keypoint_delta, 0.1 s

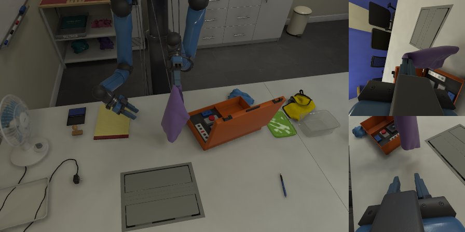R -227 995 926, 76 64 -11, -14 0 -99, 41. L 9 753 896, 7 59 -81, -23 80 56, 2. Base. Camera 1182, 0 74 67, 100 0 0

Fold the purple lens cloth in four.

L500500500501496498499503503
